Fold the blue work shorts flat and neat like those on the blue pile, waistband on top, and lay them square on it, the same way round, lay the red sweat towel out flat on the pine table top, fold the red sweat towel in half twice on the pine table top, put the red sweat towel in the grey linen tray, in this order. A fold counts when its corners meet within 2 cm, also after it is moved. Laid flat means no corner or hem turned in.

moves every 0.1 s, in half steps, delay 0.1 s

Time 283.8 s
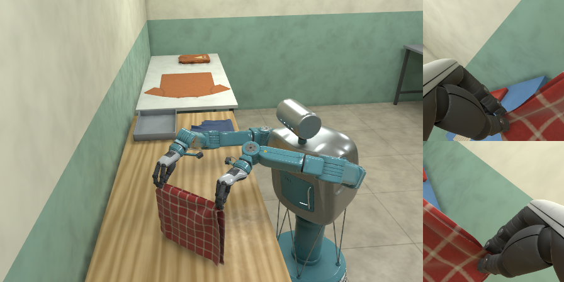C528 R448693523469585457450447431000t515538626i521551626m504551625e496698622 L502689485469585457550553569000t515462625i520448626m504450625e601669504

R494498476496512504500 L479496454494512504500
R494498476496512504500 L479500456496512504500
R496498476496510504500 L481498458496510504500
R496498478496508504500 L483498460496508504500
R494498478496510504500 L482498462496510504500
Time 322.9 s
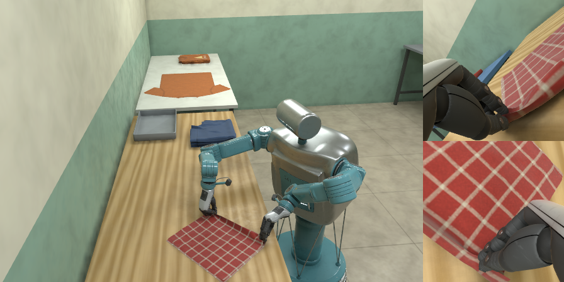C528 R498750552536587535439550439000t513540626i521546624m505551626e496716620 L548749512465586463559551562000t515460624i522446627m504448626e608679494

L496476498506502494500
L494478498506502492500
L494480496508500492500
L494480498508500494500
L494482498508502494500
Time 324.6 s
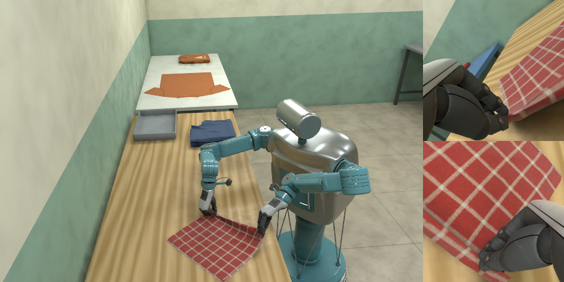C528 R498749552535587534438549438001t514539626i521554626m504557626e495713621 L546741512473593473565538566000t515460624i522447627m504448626e618672493

R500498500498500502500i500513499m500511499
Rm500505499
R502498502i499502500m500502500
R502498500
hold
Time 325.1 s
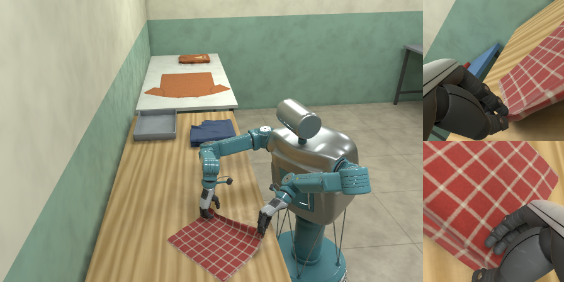C528 R499749552534588533437547438034t515522625i521571625m504571625e495713622 L546741512473593473565538566000t515460624i522447626m504448626e618672493

hold
hold
R502492502494500506500 L502496500
R504484504490500510500 L502492500502500498500
R504478506488500514500 L502488502
R506478504486500516500 L502486502e508484506
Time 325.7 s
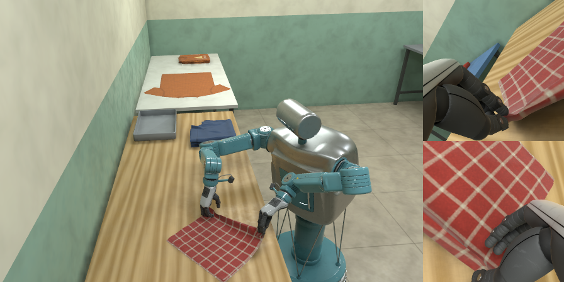C528 R499747552529591529435541436034t515522625i521571626m504571626e494712625 L546740512474593474565537566000t515460624i522447627m504448626e619671493

R508478506482500518500 L502482504502500498500
R508480508480500518500 L502482504
R510486510480500520500 L500480504502500498500
R512492510480500522500 L500480504502500498500
R514496510478500522500 L500478504502500498500
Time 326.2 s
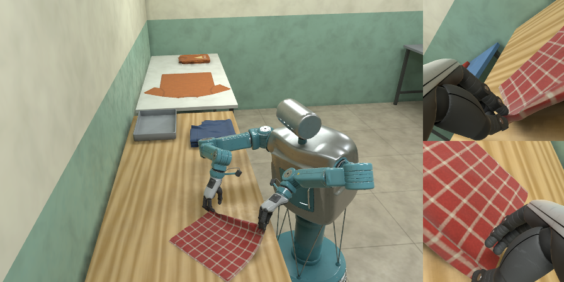C528 R501742554512599512430517431034t515522625i521571626m504571626e492713633 L546735513476594475566535567000t514460624i522447626m504448626e621667494

R514498512476500524500 L498478504502500498500
R516498514478500524500 L498478504
R516498514478500522500 L498480504502500498500e506500498
R516500512480500520500 L498480504e504504496
R516500512480500520500 L496482504e502504496
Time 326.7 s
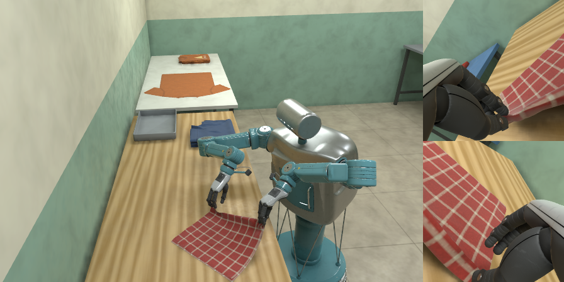C528 R504741556490599490430486430034t515522625i521571626m504571626e491716641 L546729514477595477567532567000t514460624i522447626m504448626e623666494

R516500512482500518500 L496484504e500500500
R514502512484500516500 L496486504502500498500
R512502508488500514500 L498488504
R510502506490500510500 L498490502
R504500504494500506500e500498504
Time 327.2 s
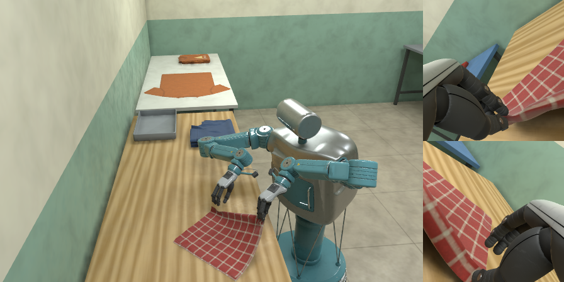C528 R507741558475594475434465434034t515522625i521571626m504571626e492719644 L545725515478595478567531568000t514460624i522447626m504448626e624665494

hold
R500500500
hold
L498498500
R500500498 L496494498
R498498496 L494488496502498498500
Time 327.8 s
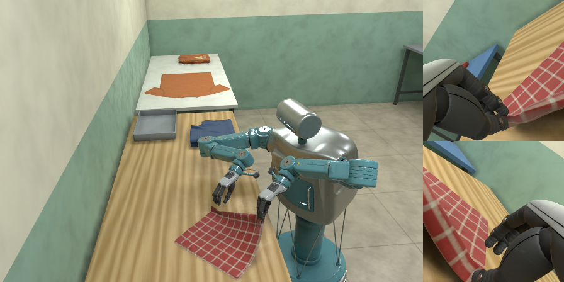C528 R507741559473593474434462435034t515522625i521571626m504571626e491719645 L545725515478595478567531568000t514460624i522447626m504448626e624665495

R498496494 L492482494
R498494494502500498500 L490478492502498498500
R496494492 L486476490
R496494492 L484476488502498498500
R496492492502500498500 L482474488502496498500
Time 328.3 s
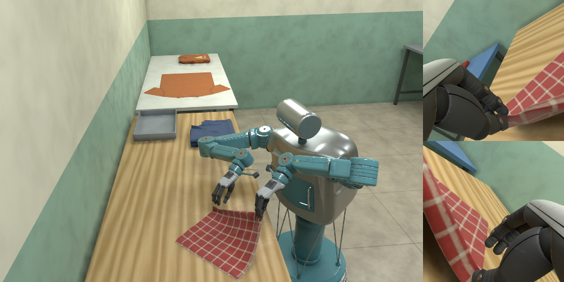C528 R507740557474593475434464434034t515522625i521571626m504571626e491718643 L542719513480596479566529569000t514460624i522447626m504448626e624664495

R496492490 L482474486502496498500
R496492490502500498500 L480474486502496498500
R498494490502500498500 L480474486502496498500
R498494492502500498500 L480476486
R496492492502500498500 L480480486502496500500e492492510
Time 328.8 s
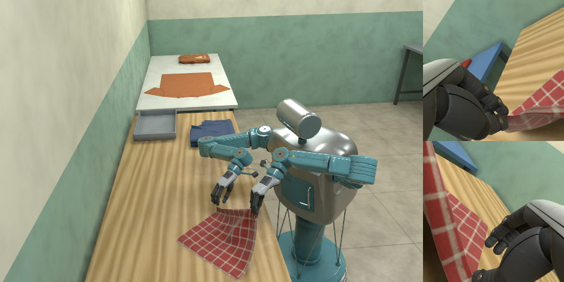C528 R506738555476594476433466434034t515522625i521571626m504571626e491716640 L537712509483597481564526572000t514460624i522447626m504448626e623663497

R496492492502500498500 L480482488
R498494494502500498500 L482482490500498500500
R498496494 L484486490500498500500
R498496496500500498500 L488490492
L492494496500498498500
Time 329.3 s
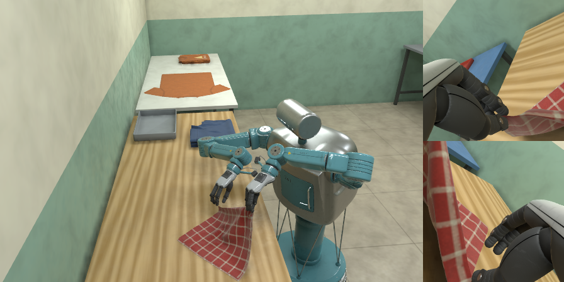C528 R505736553478595478433469433034t515522625i521571626m504571626e491715639 L532708506484597481562525574000t514460624i522447626m504448626e620662498

hold
hold
hold
hold
hold
Re506534490
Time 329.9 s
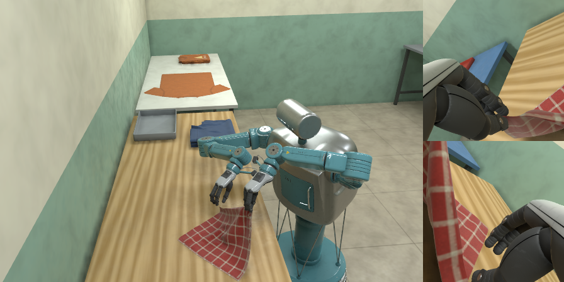C528 R505736553478595478432469433034t515522625i521571626m504571626e491715639 L531707506485597481562524575000t514460624i522447626m504448626e619662499

R500500498e512566482
Re518574476
R500500500e524572476
Re528570474
Re532568470
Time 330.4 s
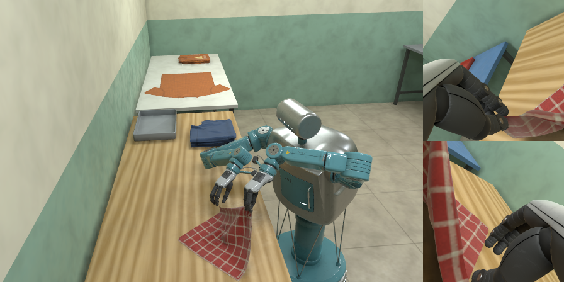C528 R505736553479595478432469433034t515522625i521571626m504571626e497734633 L532707506485597481562524575000t514460624i522447626m504448626e620662499

Re536566468
Re542562467
Re546560465
R498502502
hold
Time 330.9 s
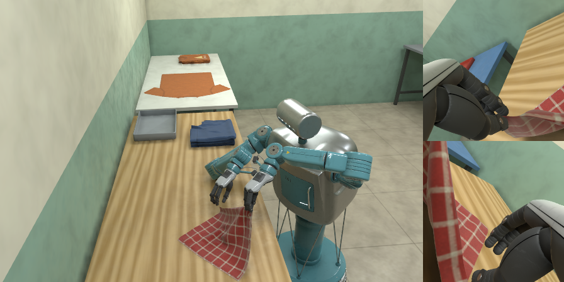C528 R505736553478595478432469433034t515522625i521571626m504571626e502743629 L532707506485597481562524575000t514460624i522447626m504448626e620662499

hold
hold
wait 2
R500496500 L500496500
R502484500e514500494 L502484502e494516486
R502468500e526492492 L504468502e490524478
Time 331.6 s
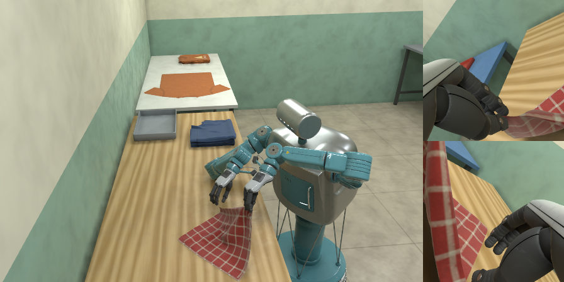C528 R505735553478595478432469433034t515522625i521571626m504571626e502742628 L531707506485597481562524575000t514460624i522447626m504448626e619663498

R502456500500500502500e530478496 L504456502500500502500e490516482
R502448502e528468496 L502448502e490508490
R500444502e526464494 L500444500498500500500e490502496
R500454500e522464500 L500454498e492494502
R500458500e522466504 L500460500e494492504
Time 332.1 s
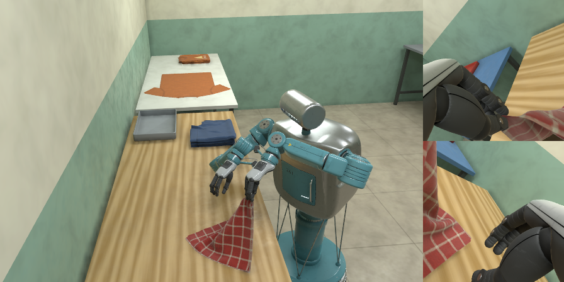C528 R505722553478595478433468433034t515522625i521571626m504571626e510734627 L532693506484597480562525574000t514460624i522447626m504448626e617664495

R500458500e522466504 L498460500e494492504
R500460498e522466504 L498460500e494492506
R500462498e522468504 L498462500e492494508
R500464500e524470502 L498464498e490500508
R498474500e526476506 L498474498502500500500e490508508
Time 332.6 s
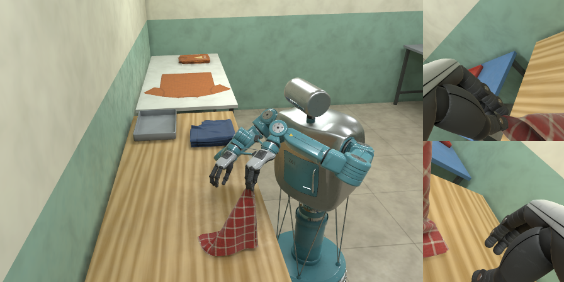C528 R505711553478595478433468433034t515522625i521571626m504571626e516724628 L532682506484597480562525574000t514460624i522447626m504448626e615663497

R498488498e526490502 L498490498e486522506
R498500498500500498500e516502498 L498500498e488524504
Le492514502
hold
hold
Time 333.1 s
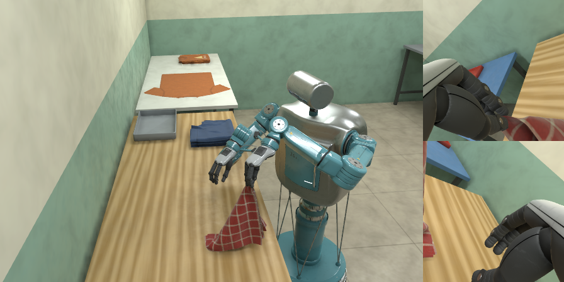C528 R505709553479595478432469433034t515522625i521571626m504571626e519723628 L531680506485597481562524575000t514460624i522447626m504448626e613667498

hold
hold
hold
hold
hold
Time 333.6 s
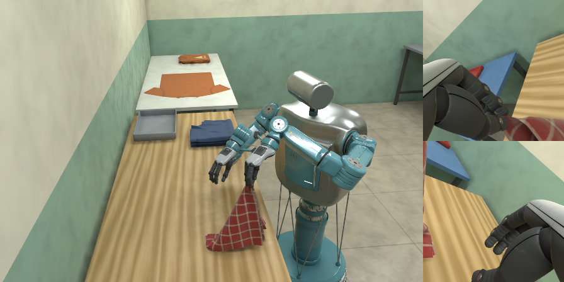C528 R505708553478595478432469433034t515522625i521571626m504571626e519723628 L532680506484597481562524575000t514460624i522447626m504448626e613667498

hold
hold
hold
hold
hold
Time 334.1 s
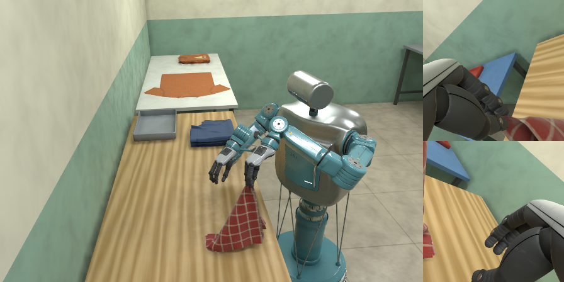C528 R505708553478595478432469433034t515522625i521571626m504571626e519723628 L532680506484597481562524575000t514460624i522447626m504448626e613667498

hold
hold
hold
hold
hold
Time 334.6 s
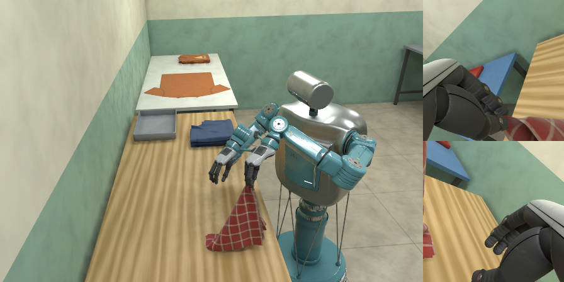C528 R505708553478595478432469433034t515522625i521571626m504571626e519723628 L532680506484597481562524575000t514460624i522447626m504448626e613667498

hold
hold
hold
hold
hold
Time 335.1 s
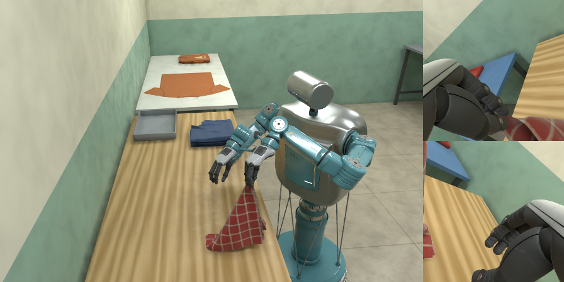C528 R505708553478595478432469433034t515522625i521571626m504571626e519723628 L532680506484597481562524575000t514460624i522447626m504448626e613667498

hold
hold
hold
hold
hold
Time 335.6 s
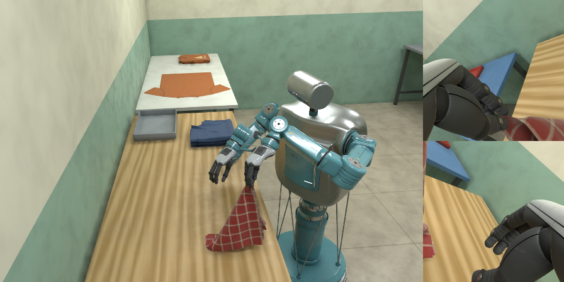C528 R505708553478595478432469433034t515522625i521571626m504571626e519723628 L532680506484597481562524575000t514460624i522447626m504448626e613667498

hold
L504504490500504500500
L510508478500510500500
L514512470500512500500
L514514468500514500500
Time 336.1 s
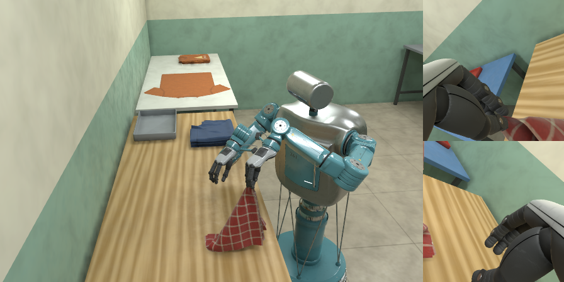C528 R505708553478595478432469433034t515522625i521571626m504571626e519723628 L533681503484597482565525572000t514460624i522447626m504448626e617669495

L514518464500516500500
L515520458500518500500
L517522454500518500500
L519524454500518502500
L519528452500516502500
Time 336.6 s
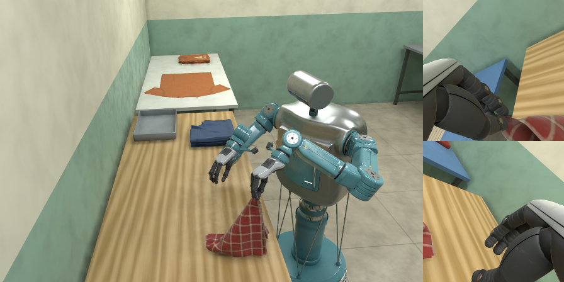C528 R505708553478595478432469433034t515522625i521571626m504571626e519723628 L537686492481597484576525560000t514460624i522447626m504448626e630675489

L519530448498516502500
L519532448498518504500
L519534450498518504500e550518491
L517536452498516502500
L515538454498516502500
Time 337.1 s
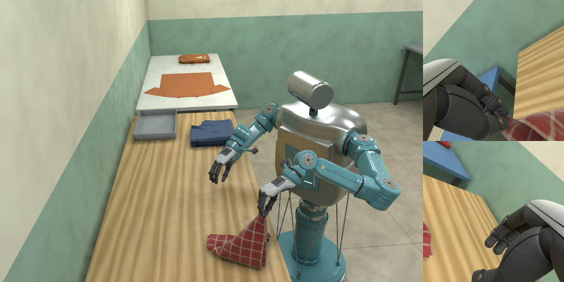C528 R505708553478595478432469433034t515522625i521571626m504571626e519723628 L542695478476596486584528547000t514460624i522447626m504448626e643681486

L513538456500516504500
L513538458500514504500
L510536462498512502500
L510534466498512502500
L508532470500512502500
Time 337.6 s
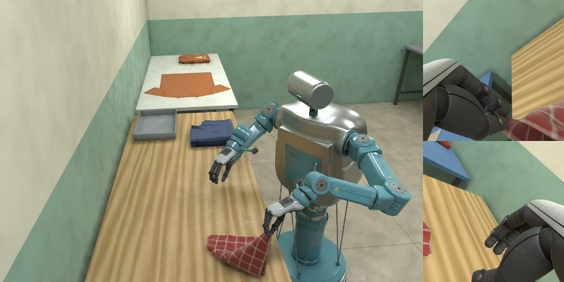C528 R505708553478595478432469433034t515522625i521571626m504571626e519723628 L545705467472595489589530535000t514460624i522447626m504448626e650687486

L508530472500510500500
L504526478500508500500
L504522482500506502500
L502512490500504502500
hold
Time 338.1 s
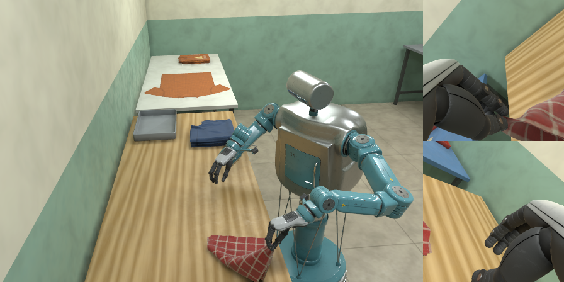C528 R505708553478595478432469433034t515522625i521571626m504571626e519723628 L546712461470595491591531527000t514460624i522447626m504448626e652689487

hold
hold
hold
L500500502
hold
L500500502
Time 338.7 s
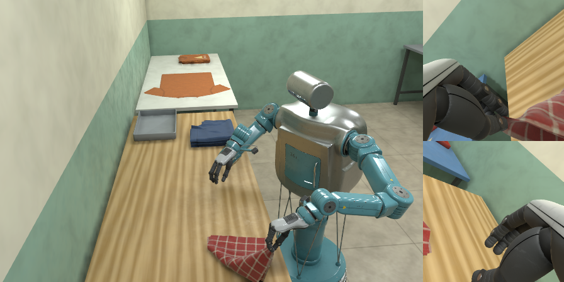C528 R505708553478595478432469433034t515522625i521571626m504571626e519723628 L546713461470595491591531527000t514460624i522447626m504448626e652689487

hold
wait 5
B500501499
B500502498
B499503498
L500500502 B499503498
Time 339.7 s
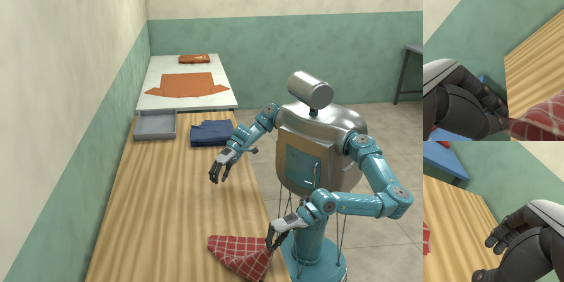C528 R505708553478595478432469433034t515522625i521571626m504571626e520723628 L546713461470595491591531527000t514460624i522447626m504448626e652689486

B499503498
L500500502500498498500 B500504498
L500500502 B500504497
B499505496
L500500504500498500500 B498505496
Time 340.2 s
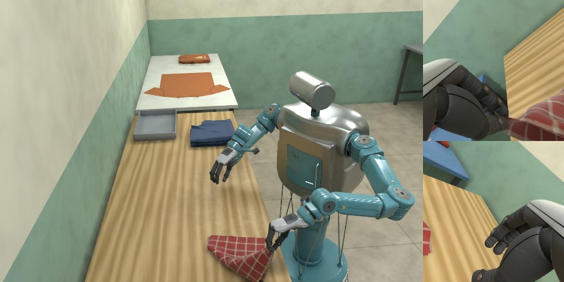C528 R506708553478595478431469434034t515522625i521571626m504571626e522723628 L546713461471595491591531527000t514460624i522447626m504448626e652689484

B499506496
L500500502500498500500 B499506496
L500502502 B499507495
L500500506500498500500 B499507495
B498508495
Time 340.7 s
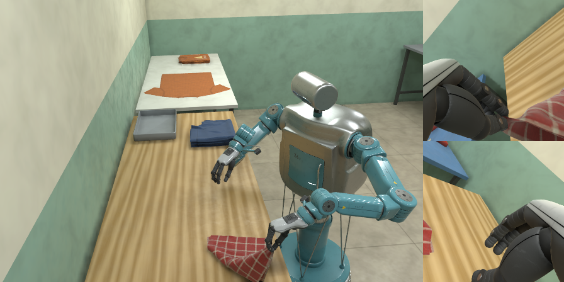C528 R508708553478595479430469435034t515522625i521571626m504571626e525723627 L546712462471595491591531527000t514460624i522447626m504448626e653689482

L500500504500498500500 B498508494
B498509494
L500500504500496500500 B498509494
L500500504 B499509493
L500500506500498500500 B499510493
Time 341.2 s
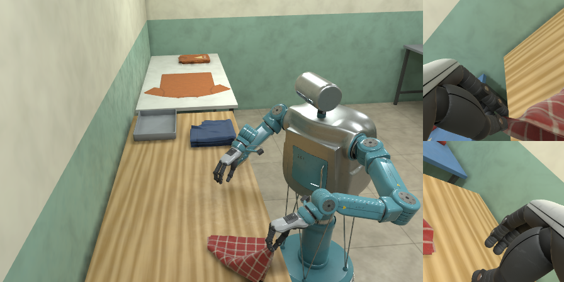C528 R510708552477595479429469437034t515522625i521571626m504571626e529723627 L546712461470595491591531527000t514460624i522447626m504448626e653689478

L500500504500496500500 B498511493
L502500504 B498511493
L502498506500498500500 B498511492
L500500506500496500500 B498511492
L500500506 B497512491
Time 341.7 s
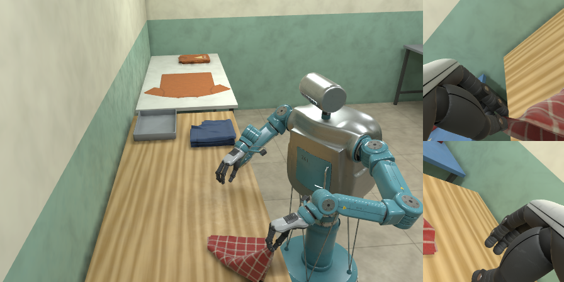C528 R513708552477595480427469439034t515522625i521571626m504571626e534723625 L546712461470595491591531527000t514460624i522447626m504448626e654689473

L500500504500496500500 B497512491
L500500506500496500500 B498513491
L500500508 B498513491
L500500506500496500500 B498513491
L502500506 B497513491
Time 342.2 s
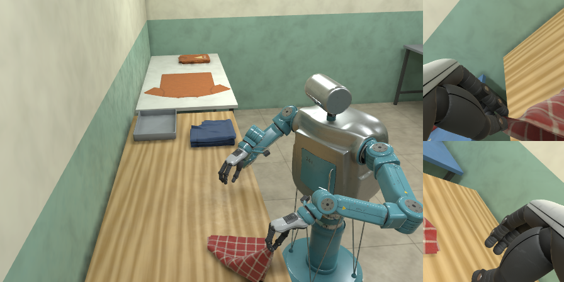C528 R516708551476595481425469442034t515522625i521571626m504571626e539723624 L546712461470595491591531527000t514460624i522447626m504448626e654690468

L500500508500496500500 B497514490
L500500506500496500500 B497514490
L500500506500496500500 B497515490
L500500508500496500500 B498515490
L502500508500496500500 B498515489
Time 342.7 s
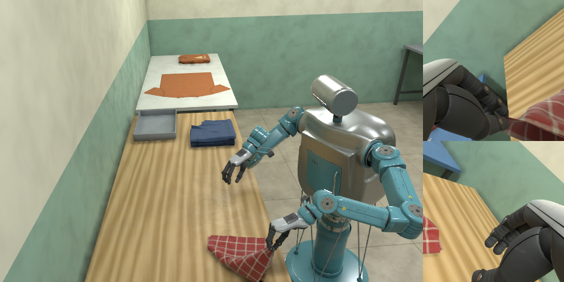C528 R519708551475595482423469445034t515522625i521571626m504571626e546723623 L546712461470595491591531527000t514460624i522447626m504448626e654690462

L500500506500496500500 B497515489
L500500508500496500500e496496500 B497515489
L502500508500494500500e496496500 B497516489
L500500506e496496500 B497516489
L500500506500496500500 B497516489
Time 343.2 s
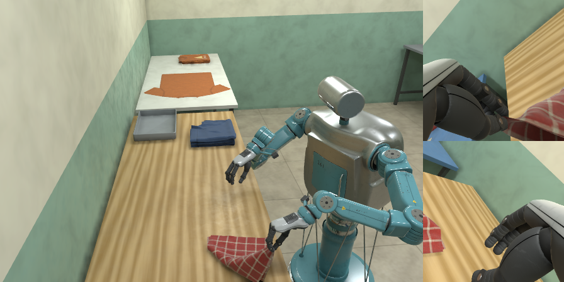C528 R523708550474595483420469448034t515522625i521571626m504571626e553723620 L546713461470595491591531527000t514460624i522447626m504448626e653689455

L500498508500494500500 B497516489
L500500510 B497516489
L500500508500496500500 B497516489
L500502508500494500500 B497517488
L502500508 B497517488
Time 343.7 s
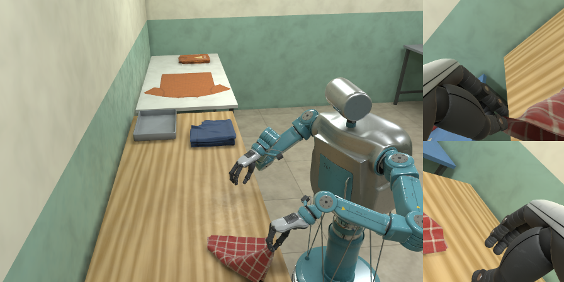C528 R527708549474595484418469452034t515522625i521571626m504571626e560723618 L546712461470595491591531527000t514460624i522447626m504448626e651690449

L502500506500496500500 B497517488
L500500506500494500500 B497517488
L500500508500494500500 B497517488
L500500510500496500500 B497516489
L500500508500496500500 B497516489
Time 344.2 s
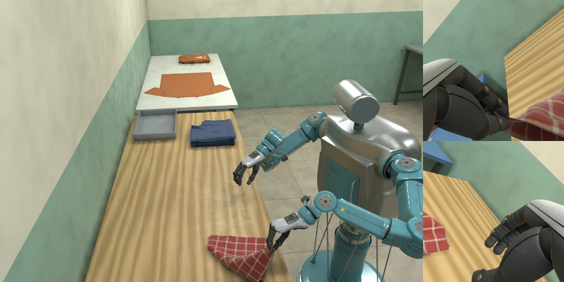C528 R531708547473595485416469456034t515522625i521571626m504571626e567723615 L547712461470595491591531527000t514460624i522447626m504448626e649690442

L500500508500496500500 B497517488
L502500508500494500500 B497517488
L502500508500494500500 B497517488
L500500508500496500500 B496517488
L500500508500496500500 B496517488
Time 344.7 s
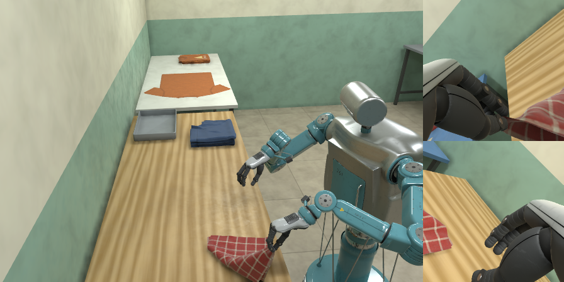C528 R535708546472595486414469460034t515522625i521571626m504571626e574723612 L547712461470595491591531527000t514460624i522447626m504448626e646691436

L500500508500494500500 B497517488
L500500508 B497516489
L500500508500496500500 B497516489
L502500508500494500500 B497516488
L500500508 B497516488
